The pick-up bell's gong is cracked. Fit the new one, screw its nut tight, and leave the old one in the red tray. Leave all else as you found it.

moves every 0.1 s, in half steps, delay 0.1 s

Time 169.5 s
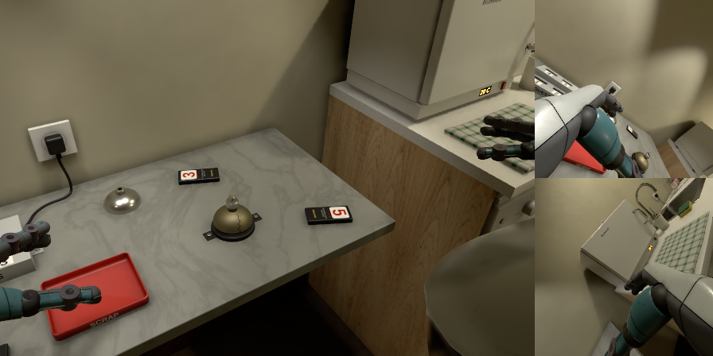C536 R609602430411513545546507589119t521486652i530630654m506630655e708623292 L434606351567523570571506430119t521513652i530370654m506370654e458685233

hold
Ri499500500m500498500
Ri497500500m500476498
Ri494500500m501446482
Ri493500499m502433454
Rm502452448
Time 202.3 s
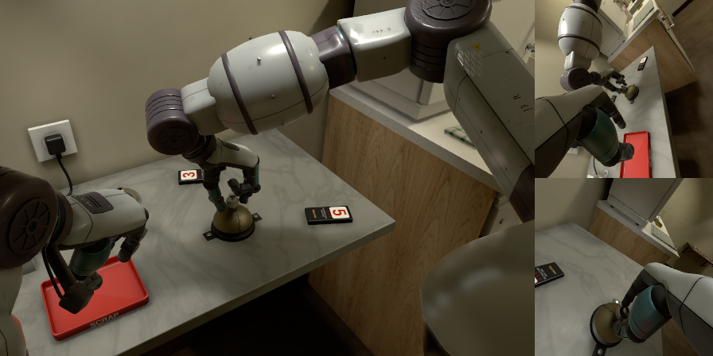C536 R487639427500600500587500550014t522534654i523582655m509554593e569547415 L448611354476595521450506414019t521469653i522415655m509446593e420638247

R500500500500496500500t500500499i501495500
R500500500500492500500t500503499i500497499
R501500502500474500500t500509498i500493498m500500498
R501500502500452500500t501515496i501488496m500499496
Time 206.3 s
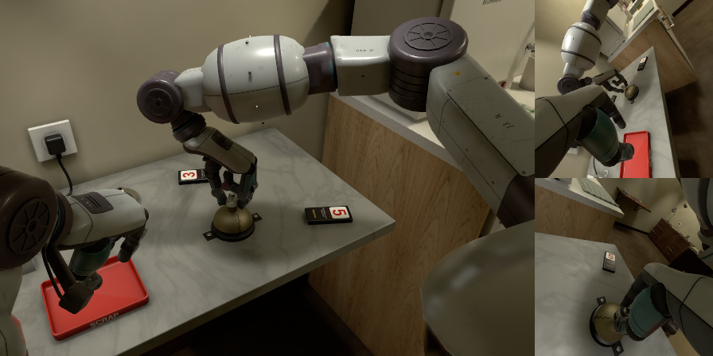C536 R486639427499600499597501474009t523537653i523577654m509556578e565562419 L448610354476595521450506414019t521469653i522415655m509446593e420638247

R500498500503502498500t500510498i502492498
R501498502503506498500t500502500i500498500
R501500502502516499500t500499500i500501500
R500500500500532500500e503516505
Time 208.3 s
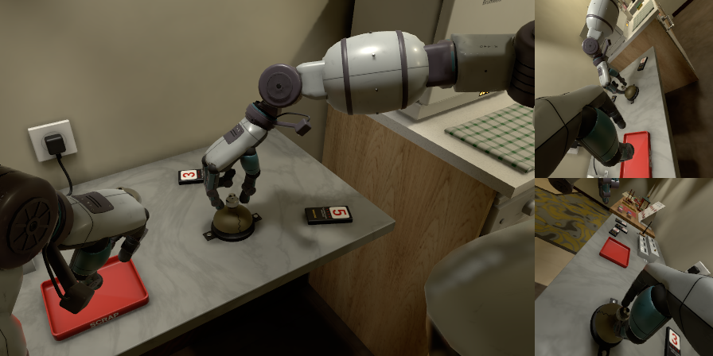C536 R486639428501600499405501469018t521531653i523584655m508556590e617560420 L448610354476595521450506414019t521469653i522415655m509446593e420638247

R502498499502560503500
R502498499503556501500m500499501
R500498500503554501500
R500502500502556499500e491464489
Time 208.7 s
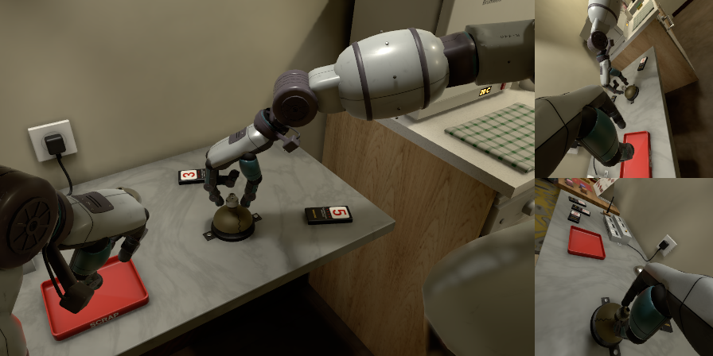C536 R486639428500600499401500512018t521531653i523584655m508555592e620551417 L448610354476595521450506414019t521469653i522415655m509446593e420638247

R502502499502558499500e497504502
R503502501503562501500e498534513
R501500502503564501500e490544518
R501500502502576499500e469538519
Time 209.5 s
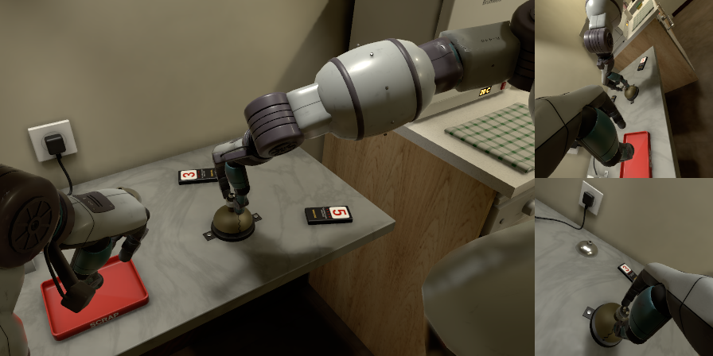C536 R486639428499600499459501591018t521531653i523584655m509554593e609552419 L448610354476595521450506414019t521469653i522415655m509446593e420638248

R501502497501608497500
R499500498502606496500e380484489
R501500497500606496500
R501500497500606496500
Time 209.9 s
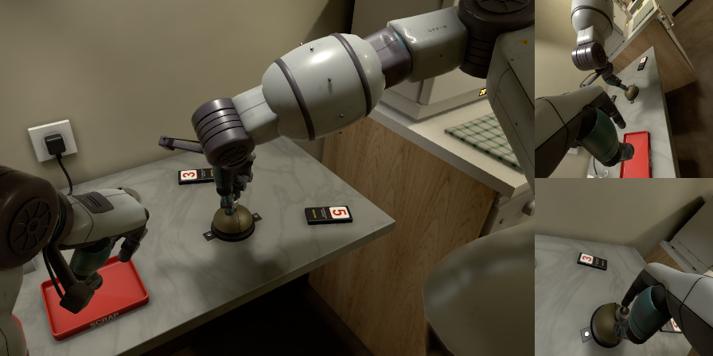C536 R487639428498600500534501594018t521531653i523584655m509554593e586547418 L448610354476595521450506414019t521469653i522415655m509446593e420638247

R500500496500604496500e410496483
R498500497500572496500
R499500498498532497500
R502500499
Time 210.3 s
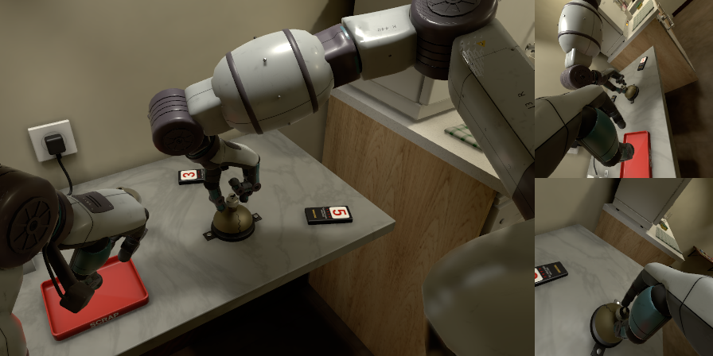C536 R487639427499600501585500552018t521531653i523584655m509554593e569546415 L448610354476595521450506414019t521469653i522415655m509446593e420637247

hold
hold
hold
R500500500500498500500t500504500i500496500
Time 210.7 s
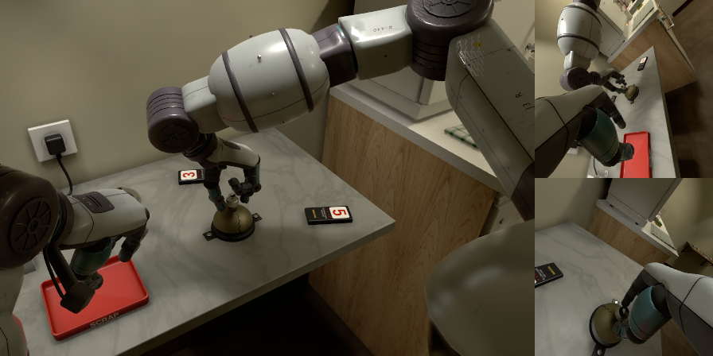C536 R487639427500600500587500549018t521531653i523584655m509554593e569547415 L448610354476595521450506414019t521469653i522415655m509446593e420637247

R500500500t500506500i500494500
R500500500500498500500i501494500
R500500500500496500500t500502500i501494500
R500500500i500498500
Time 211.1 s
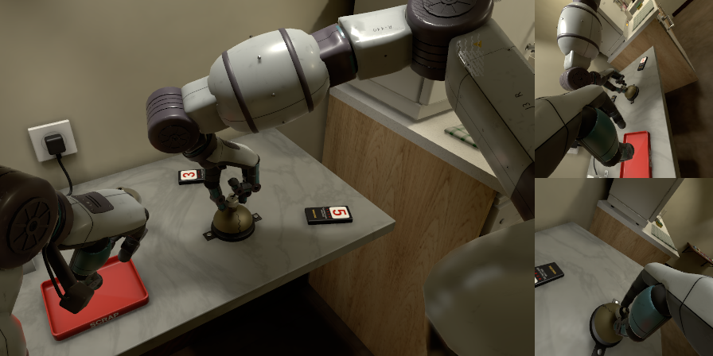C536 R487639427500600500586500550011t521535654i523579655m509554593e569546415 L448610354476595521450506414019t521469653i522415655m509446593e420637247

R500500500500492500500t501506498i501494498m500500499
R498500501500474500500t501512497i502489497m500500496
R498500501502452499500t501515496i502485496
R501498502500424500500m500500496
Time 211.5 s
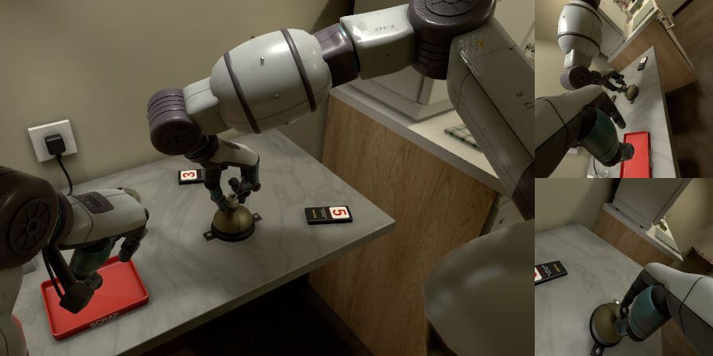C536 R487639427500600500581500558010t522536653i524578655m509554591e570546415 L448611354476595521450506414019t521469653i522415655m509446593e420638247

R501500502500402500500t501514496i502485495m500500496e582494511
R499500503501390502500m500500496
R499500503501388502500t502514496m500500496
R498498501499388503500e628526513
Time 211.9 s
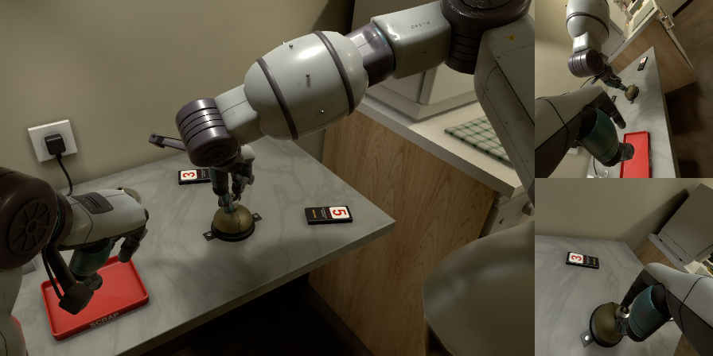C536 R487639428501600500530500595009t521537653i523577655m509555586e584544417 L448611354476595521450506414019t521469653i522415655m509446593e420638247

R498498501499390503500i502486496m500500496
R500500500499394503500
R500498500499402503500m500500496
R497498499498412504500
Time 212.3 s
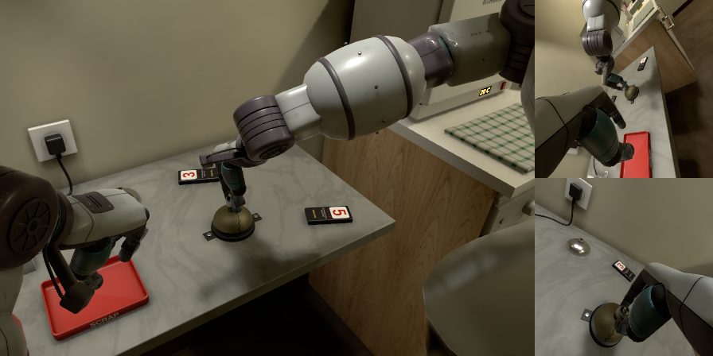C536 R487639428502600501453500588009t522537653i523578655m509555582e608550419 L448610354476595521450506414019t521469653i522415655m509446593e420638247

R497500499498424504500m500501498
R499500498497432502500
R500500500498436501500
R498500501498438501500
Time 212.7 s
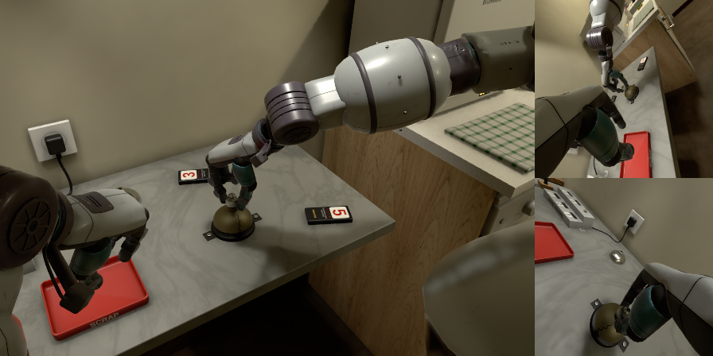C536 R486639427501600501413500549009t522537653i523578655m509555579e621555418 L448610354476595521450506414019t521469653i522415655m509446593e420638247

R498498501498440501500
R498498501498440501500e504540510
R497498499498438501500e498562515
R499500498500436500500
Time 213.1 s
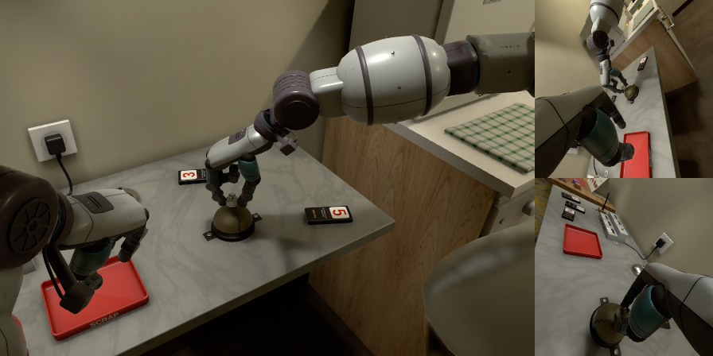C536 R486639428500600501400500507009t522537653i523577655m509556579e623560419 L448610354476595521450506414019t521469653i522415655m509446593e420638247

R499498498499432498500
R499498498499430498500
R499500498499422498500e446526515
R499498498499414498500
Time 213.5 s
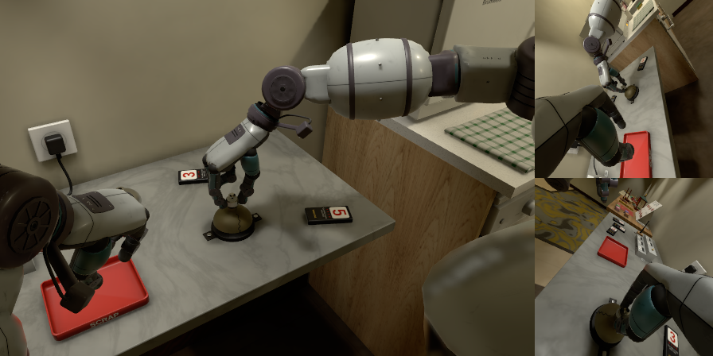C536 R486639428499600500408500461009t522537653i523577655m509556579e618568422 L448610354476595521450506414019t521469653i522415655m509446593e420638247

R499500498499404498500
R499498498501394497500
R501498497501388497500
R501500497502386496500
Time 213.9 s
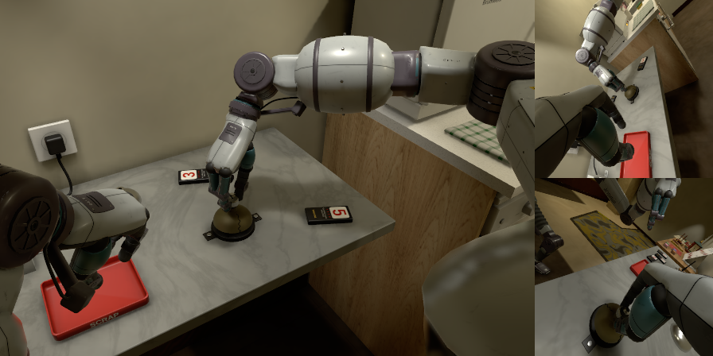C536 R486639427498600500453499412009t523537653i523577655m509556579e601571424 L448610354476595521450506414019t521469653i522415655m509446593e420638247

R501500497502386496500
R501498497504386495500t499514497
R502498499504386495500
R502498499504386495500
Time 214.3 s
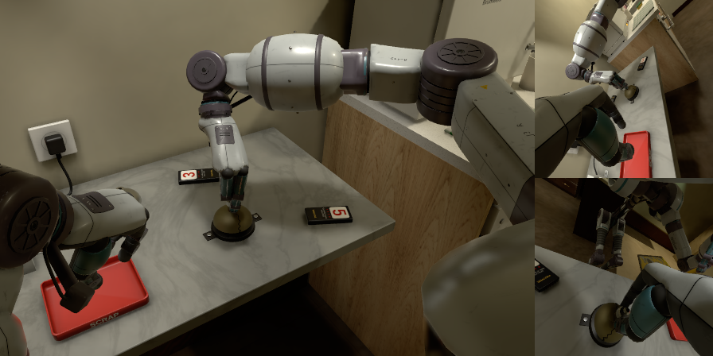C536 R486639427497600499531500405009t523537653i523577655m509556579e579570423 L448610354476595521450506414019t521469653i522415655m509446593e420638247

R500500500504386495500
R501500502504388495500
R500496500505416497500e474468488
R500492500505458497500
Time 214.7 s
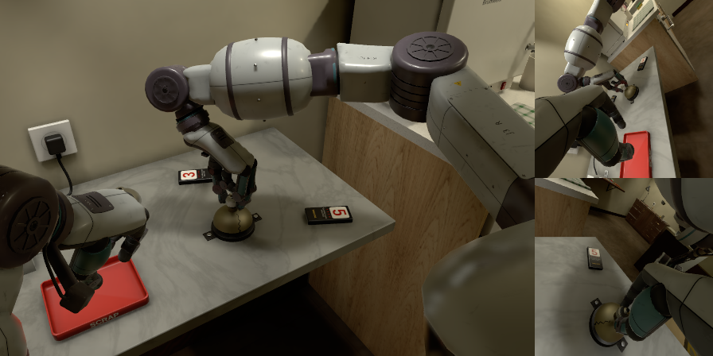C536 R486639427499600498590500457009t522537653i523577655m509556579e567567421 L448610354476595521450506414019t521469653i522415655m509446593e420638247

R501492502
R501496502
Rt501509498i502490497
Rt500506498i501493498
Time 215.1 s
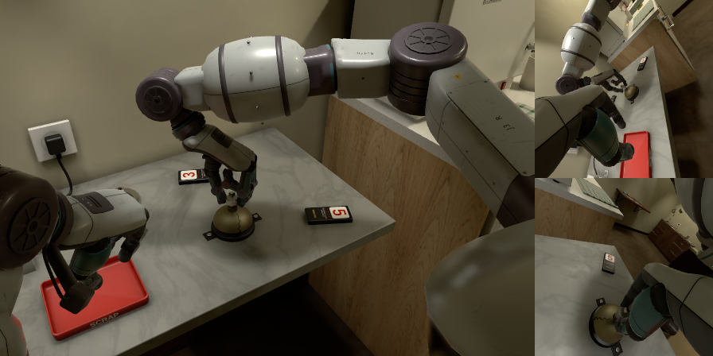C536 R486638427500600499597500474009t521537653i523577655m509556579e566564420 L448610354476595521450506414019t521469653i522415655m509446593e420637247

hold
Rt501506498m500500501
R500494500 L503500505
R500480500e499476494 L515504524500504500500
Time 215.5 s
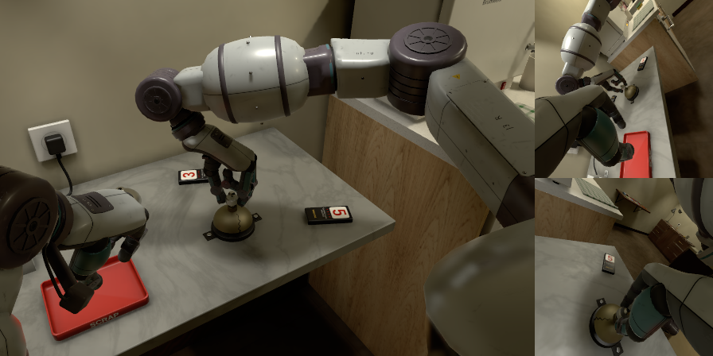C536 R486638427500600500597500474010t521536653i523577655m509556579e566564420 L448610354476595521450506414019t521469653i522415655m509446593e420637247

R501462502501502502500e500466493 L528506546501506502500
R509444506505512504500t501508499e520462495 L540508565501510502500
R519440516507522507500t501507499 L545508576501512502500
R534456536508530509500 L552514583501512502500
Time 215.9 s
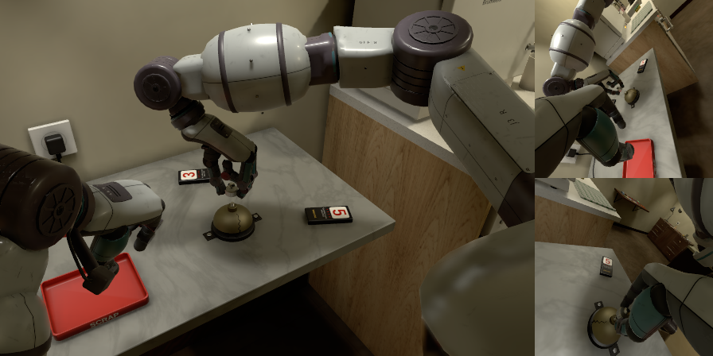C536 R487631428499600501596501471010t521536653i523577655m509555579e567558418 L453611363476595522446506416019t521469653i522415655m509446593e422637255

R546478552509534511500t501508498 L553512590503512501500
R553496559510536513500t501507498 L555514593503514501500
R553502559508534514500 L554514591501514502500
R552504557508534514500 L556512590502514503500e520472563
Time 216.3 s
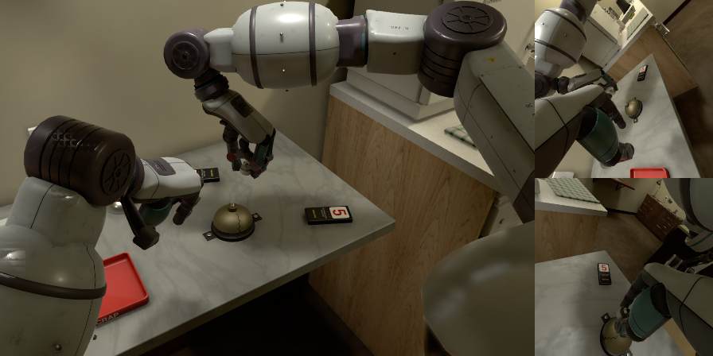C536 R495625437492599509586511450010t521536653i523577655m509555579e580556420 L464614381478594525439506421019t521469653i522415655m509446593e428637271

R552504557510534513500 L553510590504512502500e515464554
R552504557512534512500 L553512590503512501500e522470559
R550504558510534513500 L553514590503514501500
R549506557509534511500 L554516591503514501500
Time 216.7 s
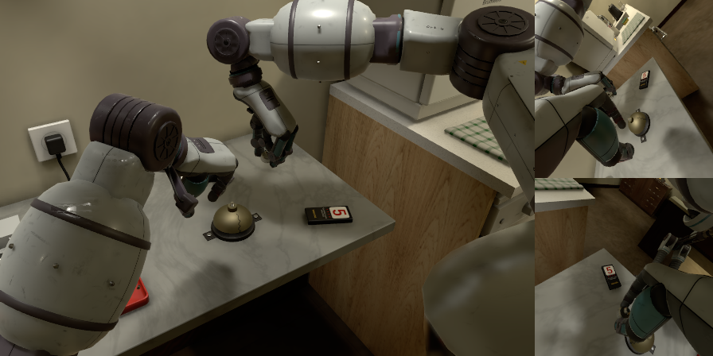C536 R505625450487597519569523432010t521536653i523577655m509555579e594558422 L475617400479594527432505427019t521469653i522415655m509446593e433630285

R547504553509532511500 L550522589503514501500
R538502542508526509500 L542538580503512501500
R527500533507520507500 L528552568504508502500
R514500515 L512562546503504501500
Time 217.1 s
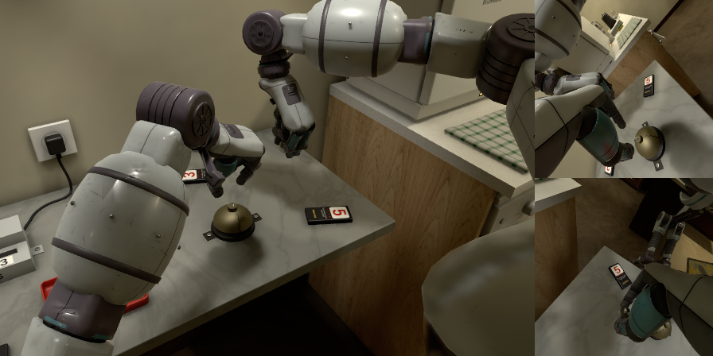C536 R515626461485595528550532420010t521536653i523577655m509555579e606560422 L485622419481594529425505434019t521469653i522415655m509446593e442628299

R503500505 L500562531
L496554517
L494540509
L498522504
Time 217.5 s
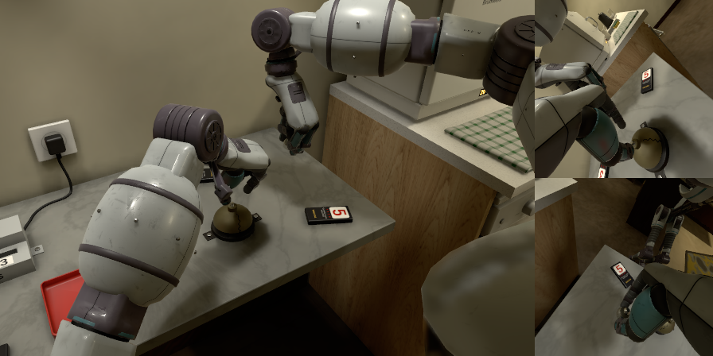C536 R517626463485594530546534418010t521536653i523577655m509555579e608560422 L487634426481594530424506436019t521469653i522415655m509446593e447633301

hold
hold
hold
hold
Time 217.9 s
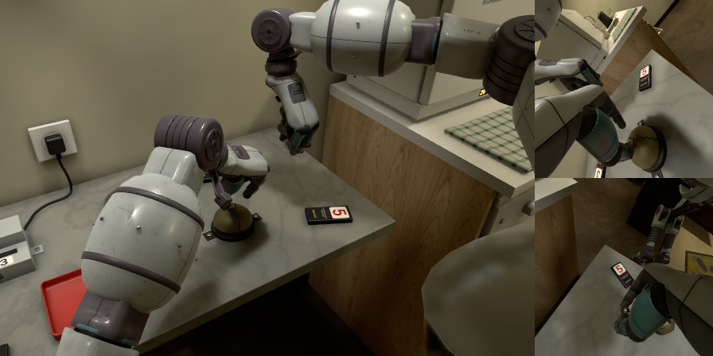C536 R517626463485594530546534418010t521536653i523577655m509555579e608560422 L487637427481593531424506436019t521469653i522415655m509446593e447635300

hold
L497500499
L493500497
L491502496
L489504497
L492508498
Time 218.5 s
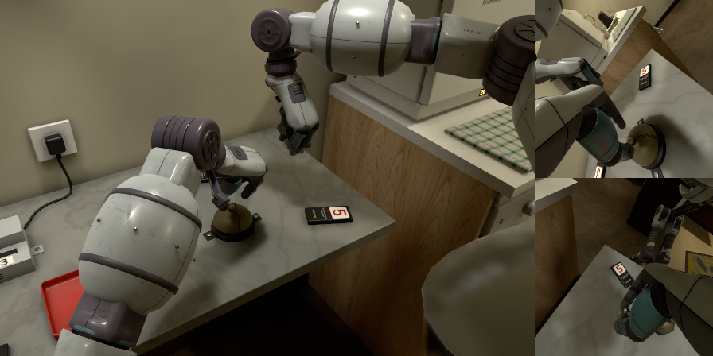C536 R517626463485594530546534418010t521536653i523577655m509555579e608560422 L485637426481593531424506436019t521469653i522415655m509446593e446635300

L494508499
L497510499
L497510499
L500512500
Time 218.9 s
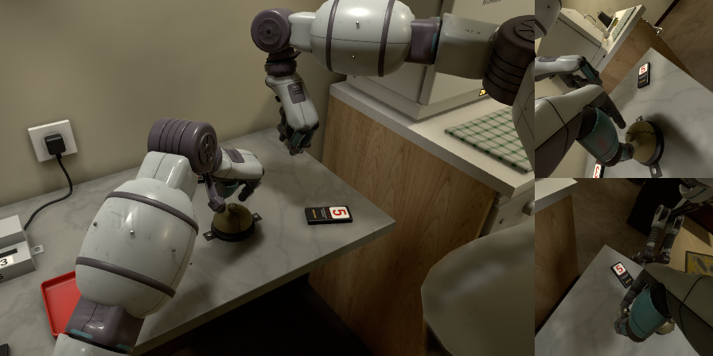C536 R517626463485594530546534418010t521536653i523577655m509555579e608560422 L484639426481593531424506436019t521469653i522415655m509446593e446636299

L500512500
L500512500
L500510500
L500510500
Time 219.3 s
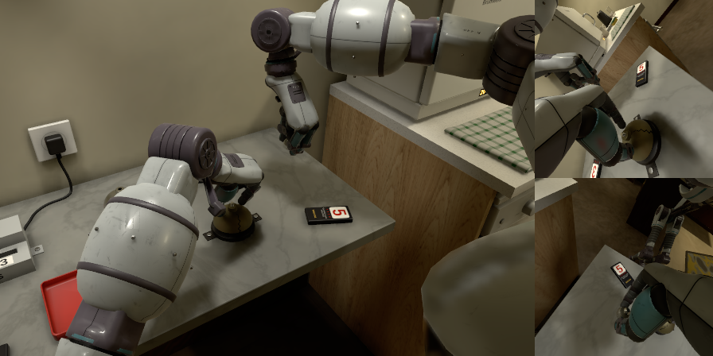C536 R517626463485594530546534418010t521536653i523577655m509555579e608560422 L484641426481593531424506436019t521469653i522415655m509446593e446637298

L500510500
L500512500
L500500500
hold
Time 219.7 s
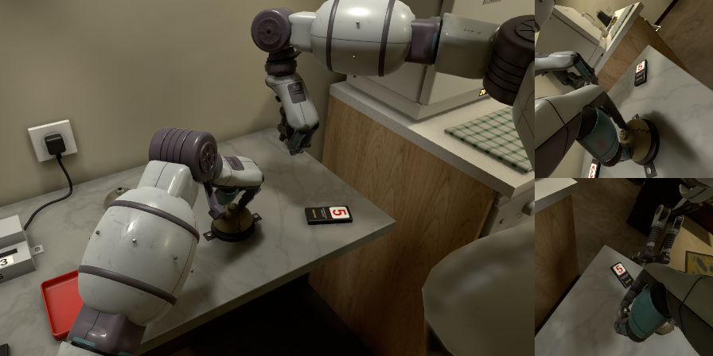C536 R517626463485594530546534418010t521536653i523577655m509555579e608560422 L484642426481593531424506436019t520469653i522414655m509446593e447638298

Lt502500500
hold
hold
Li500501500
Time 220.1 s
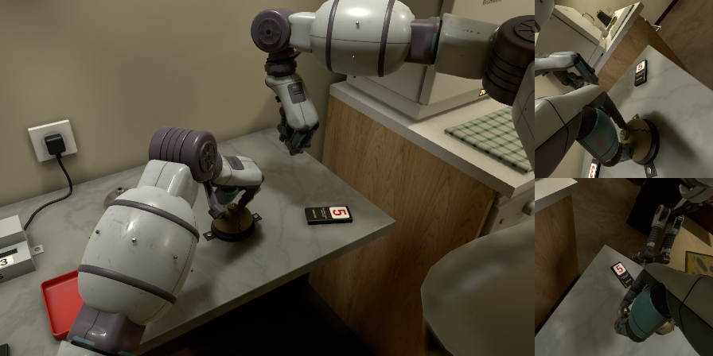C536 R517626463485594530546534418010t521536653i523577655m509555579e608560422 L484642426481593531424506436019t521469653i522414655m509446593e446638298

Lt500498500i500502500
L499496503t500496500i500505500
L500490504i500501500
Lt500495500
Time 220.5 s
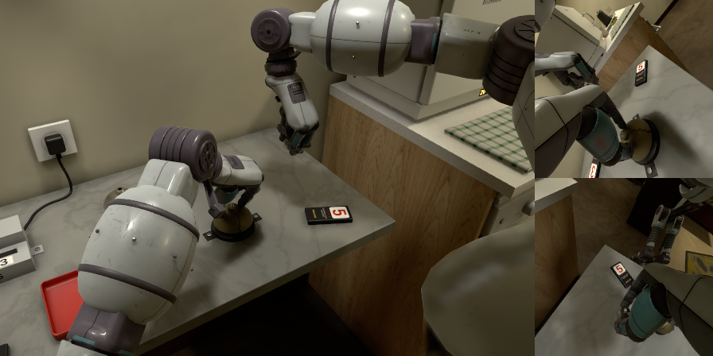C536 R517626463485594530546534418010t521536653i523577655m509555579e608560422 L484642426481593531424506436016t521467653i523417655m509446593e447638298

Lt500496500
hold
Lt500496500
Lt500496500
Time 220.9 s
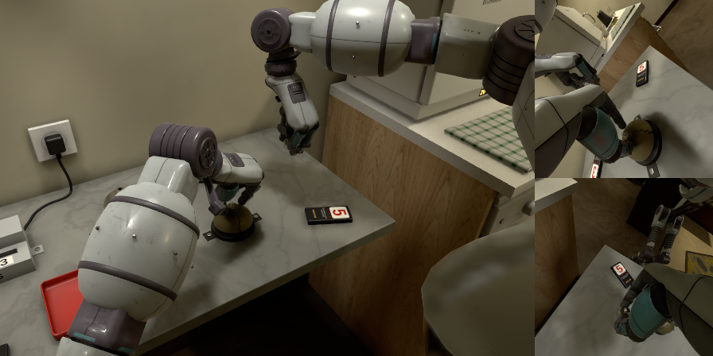C536 R517626463485594530546534418010t521536653i523577655m509555579e608560422 L484641427481593531424506436012t521463653i523416655m509446593e447637299

Lt500496500
Lt500496500
Lt501497499i501504499m500500499
Lt501493498i501509498m500500496
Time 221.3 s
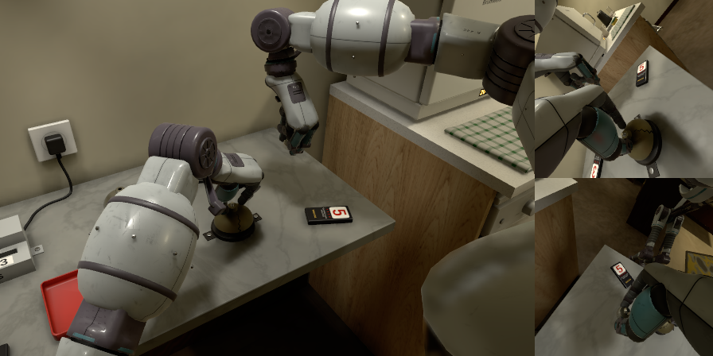C536 R517626463485594530547534418010t521536653i523577655m509555579e608560422 L484641426481593531424506436009t521460654i523416655m509446593e447637298

Lt501489496i501512497
Li501509498m500500496
Lt501490497m500500496
Lm500500496
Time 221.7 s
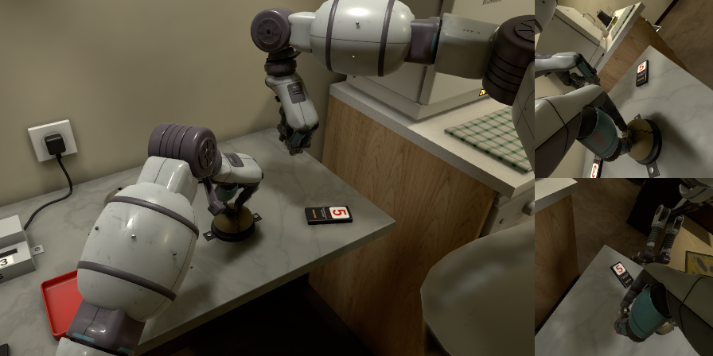C536 R517626463485594530547534418010t521536653i523577655m509555579e608560422 L484641426481593531424506436004t521458652i524423653m509445588e447637298

Lm500500496
Li501506499m500500496
L500500500m500500496
L500498500
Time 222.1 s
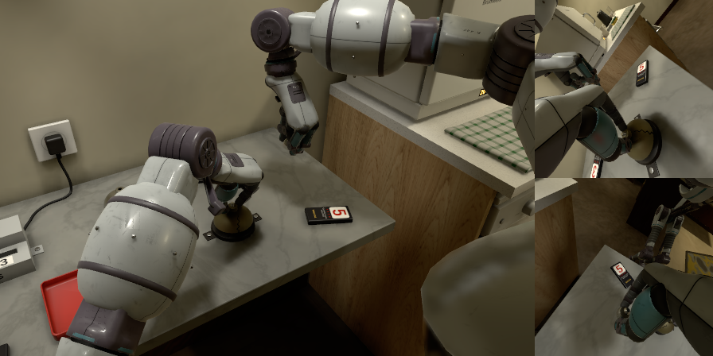C536 R517626463485594530546534418010t521536653i523577655m509555579e608560422 L484641426481593531424506436004t521458653i524423654m509445583e447637298

L500496500t503489497i501507498m500499497
L500490500
L500478500
L500464500
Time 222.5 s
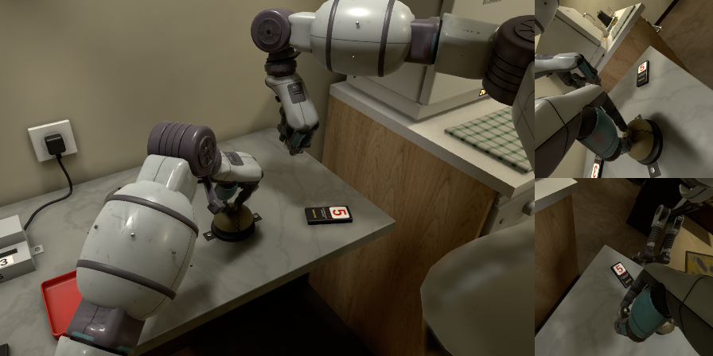C536 R517626463485594530546534418010t521536653i523577655m509555579e608560422 L484640426481593531424506436004t521458653i524423654m509444580e446637299

L500450500
L499436498
L493422493500498500500
L480420482500494500500
